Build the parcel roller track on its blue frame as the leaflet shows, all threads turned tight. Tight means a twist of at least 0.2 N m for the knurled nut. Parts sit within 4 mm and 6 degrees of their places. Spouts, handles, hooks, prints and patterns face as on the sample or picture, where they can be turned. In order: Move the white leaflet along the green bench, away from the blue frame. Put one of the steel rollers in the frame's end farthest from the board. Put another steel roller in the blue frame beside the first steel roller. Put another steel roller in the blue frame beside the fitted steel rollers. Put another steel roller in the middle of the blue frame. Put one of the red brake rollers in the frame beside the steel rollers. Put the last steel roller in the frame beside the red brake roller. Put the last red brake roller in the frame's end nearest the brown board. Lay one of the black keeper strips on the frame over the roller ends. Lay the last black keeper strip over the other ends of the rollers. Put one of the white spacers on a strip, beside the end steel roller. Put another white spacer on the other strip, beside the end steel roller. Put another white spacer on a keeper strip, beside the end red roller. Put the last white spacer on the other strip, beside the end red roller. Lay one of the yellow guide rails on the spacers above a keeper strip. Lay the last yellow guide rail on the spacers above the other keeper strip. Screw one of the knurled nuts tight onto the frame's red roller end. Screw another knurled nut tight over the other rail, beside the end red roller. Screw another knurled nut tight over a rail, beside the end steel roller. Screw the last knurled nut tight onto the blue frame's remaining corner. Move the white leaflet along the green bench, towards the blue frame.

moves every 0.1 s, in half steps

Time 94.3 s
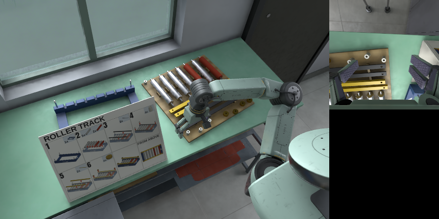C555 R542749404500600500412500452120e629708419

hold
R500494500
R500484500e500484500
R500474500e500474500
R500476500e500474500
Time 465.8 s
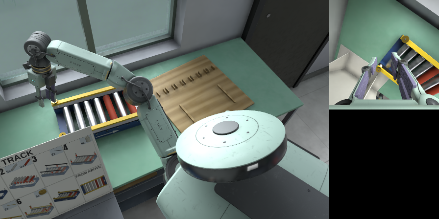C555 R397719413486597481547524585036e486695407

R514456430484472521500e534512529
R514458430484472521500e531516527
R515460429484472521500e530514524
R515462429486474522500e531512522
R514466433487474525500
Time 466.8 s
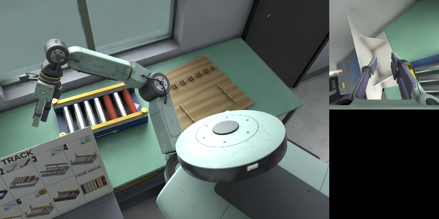C555 R403703379464579451492550586036e501703419

R513482442490480527500
R513484442490480527500
R512486444491482525500
R511488445494484525500
R509490456494486520500
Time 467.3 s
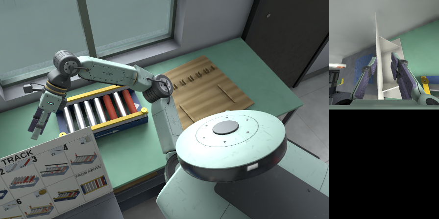C555 R406700366457568440469551580036e504711424

R508492465494490517500
R504496479495494511500
R504496486497496508500
R502498494
hold
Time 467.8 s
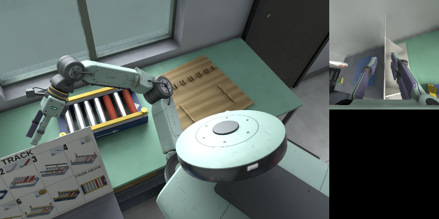C555 R408698361454561436459550577036e505714425

hold
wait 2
R493506493
R485512486
R476520475503498499500
R472526470503498499488
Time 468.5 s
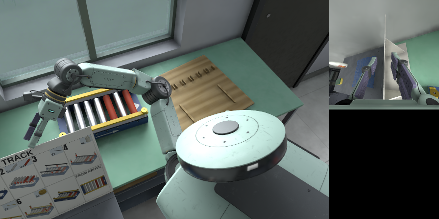C555 R405701358454562436459549577036e502715424

R472530466
R474530469
R481524474
R487516483
R495508492
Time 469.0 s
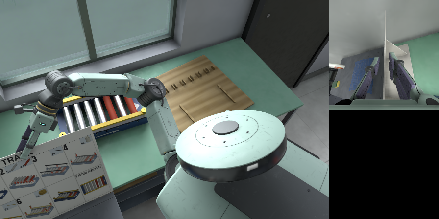C555 R399707351455562436459549577024e497716423

hold
hold
R500500500500500500476
hold
hold
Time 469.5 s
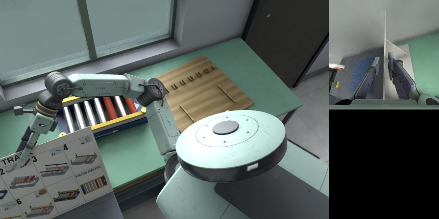C555 R399707351455562436459549577017e497716423

hold
hold
hold
hold
hold
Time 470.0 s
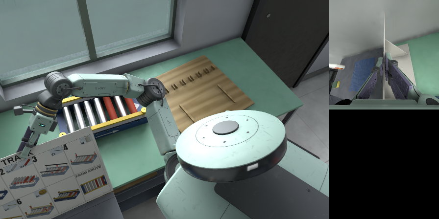C555 R399707351455562436460550577003e497716423

R500500500501500503500
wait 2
R505490503
R513482509
R535476523
R559476538
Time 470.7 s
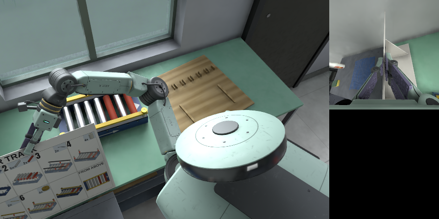C555 R404704354454562437459548577003e500715424

R579480551
R594488557
R599494561
R600498563
R601498562
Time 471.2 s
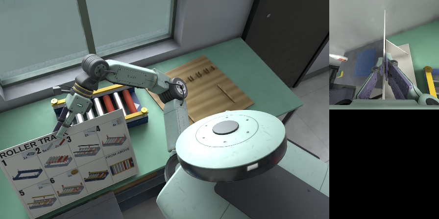C555 R425702367454562437459548577003e520721430

R599500561
R597500560
R588502556
R573506546
R560510536
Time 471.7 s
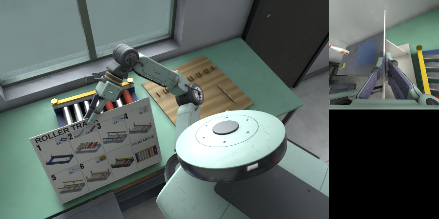C555 R449703382454562437459548577003e538730431

R537516521
R517520511
R505518503
R500512500498500499530
hold
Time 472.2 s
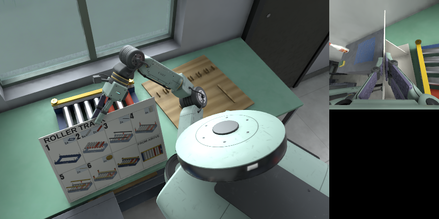C555 R453707384454562436459549577006e543734431

hold
hold
hold
hold
hold
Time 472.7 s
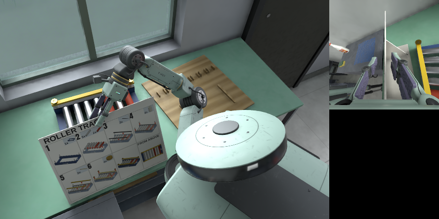C555 R453707384454562436459549577036e543735431

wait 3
R505494508
R513484517
R525468532
R531456548500500500524
R529446563
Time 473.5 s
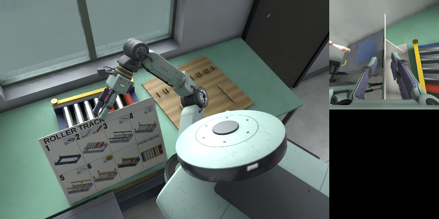C555 R456703389454562436459549577036e544732431

R519442571
R510450563
R503460554
R499476535
R498484522
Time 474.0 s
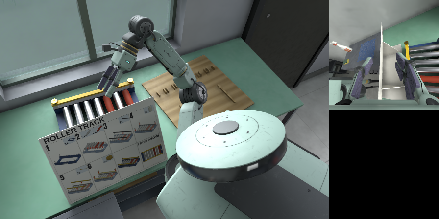C555 R460690405454562436459550577060e541724430

hold
hold
R500500500
hold
hold
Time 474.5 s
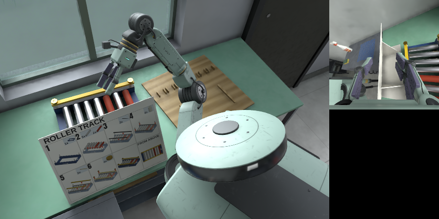C555 R460689406454562436459549577060e541723430

hold
hold
hold
hold
hold
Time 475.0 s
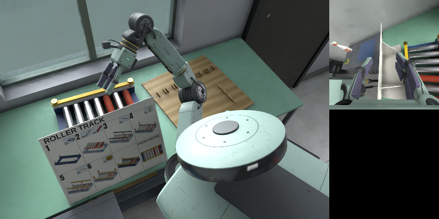C555 R460689406454562436459549577060e541723430

done
